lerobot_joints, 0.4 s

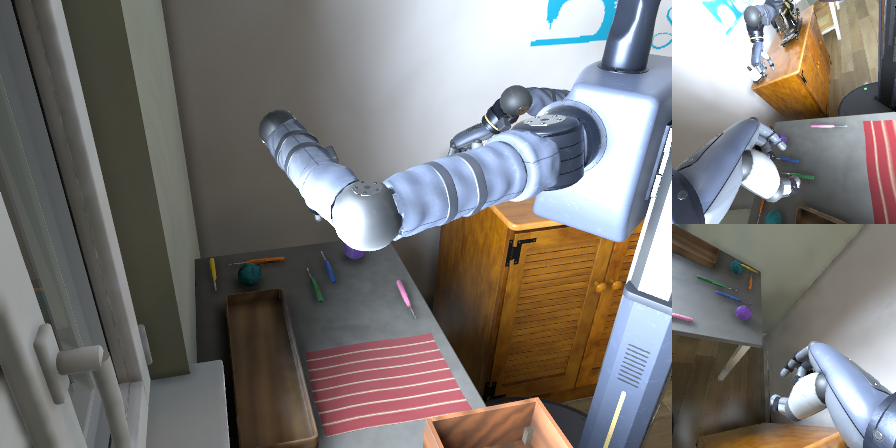R joints 40 58 -54 137 42 -75 44, 423 -162 201, -1 -1 -100, 91 42 -1, 17, tips 15 25 125, 15 69 125, 6 43 74, -10 40 66, -22 39 60. L joints 77 74 -75 100 121 -78 -68, 454 319 281, -1 0 -100, 0 100 0, 28, tips 15 -17 124, 15 -76 125, 6 -44 75, -10 -40 66, -21 -39 60. Torso joints 700. Base. Camera -238 1064 842, 58 -64 -50, -75 -67 -1
{"right_j1.pos": 40.2, "right_j2.pos": 57.5, "right_j3.pos": -53.6, "right_j4.pos": 136.8, "right_j5.pos": 41.6, "right_j6.pos": -75.3, "right_j7.pos": 44.3, "right_grip.pos": 18, "right_thumb_x.pos": 14.8, "right_thumb_y.pos": 24.5, "right_thumb_z.pos": 124.6, "right_index_x.pos": 15.1, "right_index_y.pos": 69.3, "right_index_z.pos": 124.9, "right_middle_x.pos": 5.9, "right_middle_y.pos": 43.4, "right_middle_z.pos": 73.9, "right_ring_x.pos": -9.6, "right_ring_y.pos": 40.1, "right_ring_z.pos": 65.6, "right_little_x.pos": -21.6, "right_little_y.pos": 39.1, "right_little_z.pos": 59.9, "left_j1.pos": 77.3, "left_j2.pos": 74.3, "left_j3.pos": -75.2, "left_j4.pos": 100.0, "left_j5.pos": 121.1, "left_j6.pos": -77.8, "left_j7.pos": -67.6, "left_grip.pos": 29, "left_thumb_x.pos": 15.1, "left_thumb_y.pos": -17.0, "left_thumb_z.pos": 124.4, "left_index_x.pos": 14.9, "left_index_y.pos": -76.4, "left_index_z.pos": 125.3, "left_middle_x.pos": 6.1, "left_middle_y.pos": -43.7, "left_middle_z.pos": 74.6, "left_ring_x.pos": -9.6, "left_ring_y.pos": -40.2, "left_ring_z.pos": 66.3, "left_little_x.pos": -21.4, "left_little_y.pos": -39.0, "left_little_z.pos": 59.5, "t1.pos": 700.2, "forward.pos": 0.0, "left.pos": 0.0, "turn_left.pos": 0.0}

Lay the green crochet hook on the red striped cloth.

{"right_j1.pos": 40.4, "right_j2.pos": 57.1, "right_j3.pos": -53.7, "right_j4.pos": 136.3, "right_j5.pos": 41.6, "right_j6.pos": -75.3, "right_j7.pos": 44.1, "right_grip.pos": 17, "right_thumb_x.pos": 14.7, "right_thumb_y.pos": 24.5, "right_thumb_z.pos": 123.9, "right_index_x.pos": 14.9, "right_index_y.pos": 69.6, "right_index_z.pos": 124.9, "right_middle_x.pos": 5.8, "right_middle_y.pos": 43.5, "right_middle_z.pos": 73.8, "right_ring_x.pos": -9.7, "right_ring_y.pos": 40.2, "right_ring_z.pos": 66.3, "right_little_x.pos": -21.4, "right_little_y.pos": 39.1, "right_little_z.pos": 60.1, "left_j1.pos": 77.2, "left_j2.pos": 74.0, "left_j3.pos": -75.2, "left_j4.pos": 99.4, "left_j5.pos": 121.1, "left_j6.pos": -77.8, "left_j7.pos": -67.9, "left_grip.pos": 29, "left_thumb_x.pos": 15.2, "left_thumb_y.pos": -16.5, "left_thumb_z.pos": 124.7, "left_index_x.pos": 14.8, "left_index_y.pos": -76.6, "left_index_z.pos": 125.3, "left_middle_x.pos": 6.0, "left_middle_y.pos": -43.7, "left_middle_z.pos": 74.7, "left_ring_x.pos": -9.7, "left_ring_y.pos": -39.7, "left_ring_z.pos": 65.7, "left_little_x.pos": -21.3, "left_little_y.pos": -39.0, "left_little_z.pos": 59.5, "t1.pos": 700.2, "forward.pos": 6.4, "left.pos": 0.0, "turn_left.pos": 1.6}
